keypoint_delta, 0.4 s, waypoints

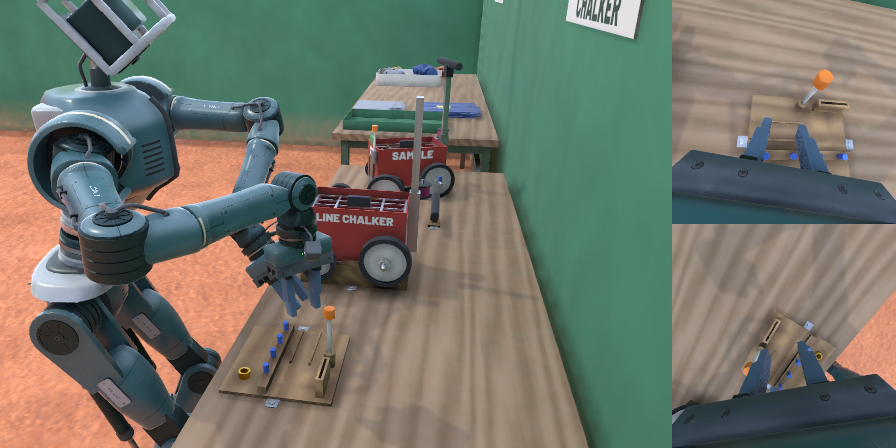R -56 517 874, 6 100 -6, -83 2 -56, 38. L -76 596 1028, 59 78 -21, -33 0 -94, 35. Base. Camera 1459, 0 38 92, 100 0 0

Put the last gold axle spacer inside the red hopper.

R500500501 L473527488438491444485492412 B500500500
